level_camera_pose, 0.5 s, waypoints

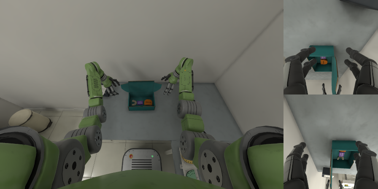R 203 629 524, -33 94 6, 2 7 -100, 126, tips 19 -74 147, 18 74 147, -18 74 147, -18 -74 147. L -218 641 496, 40 92 3, -2 -2 100, 79, tips 19 48 147, 18 -48 147, -18 -48 147, -18 48 146. Base. Head 0 55. Camera 797, 0 82 57, 100 0 0
R551657381467594506502507400126t500500500i500500500m500500500r500500500 L446660374540592503498498600079t500500500i500500500m500500500r500500500 B500500500 E500500

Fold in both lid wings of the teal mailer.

R552659381460591502503504400126t499500500i500499500r500501500 L446659379540592504497497600080m500499501r500499500
